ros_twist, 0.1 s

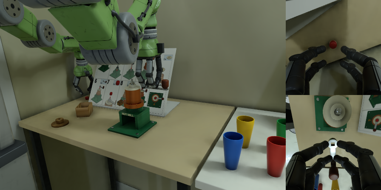R 409 -143 975, 1 0 -100, 100 -7 1, 16, tips 18 -17 146, 18 15 146, -18 7 147, -18 -10 146. L 648 351 849, 9 12 -99, -80 60 0, 30, tips 18 23 147, 18 -23 146, -18 -23 147, -18 23 147. Base. Camera -251 -428 1160, 86 41 -30, 42 -91 -6

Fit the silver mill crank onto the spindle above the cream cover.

right_twist: {linear: {x: 0.026, y: 0.147, z: 0.081}, angular: {x: -0.02, y: -0.01, z: -0.19}}
right_gripper: {position: 0.001}
right_thumb: {thumb_x: 0.000, thumb_y: 0.000, thumb_z: 0.000}
right_index: {index_x: 0.000, index_y: 0.000, index_z: 0.000}
right_middle: {middle_x: 0.000, middle_y: 0.000, middle_z: 0.000}
right_ring: {ring_x: 0.000, ring_y: 0.000, ring_z: 0.000}
left_twist: {linear: {x: 0.000, y: 0.000, z: 0.000}, angular: {x: 0.00, y: 0.00, z: 0.00}}
left_gripper: {position: 0.029}
left_thumb: {thumb_x: 0.000, thumb_y: 0.000, thumb_z: 0.000}
left_index: {index_x: 0.000, index_y: 0.000, index_z: 0.000}
left_middle: {middle_x: 0.000, middle_y: 0.000, middle_z: 0.000}
left_ring: {ring_x: 0.000, ring_y: 0.000, ring_z: 0.000}
cmd_vel: {linear: {x: 0.000, y: 0.000}, angular: {z: 0.00}}
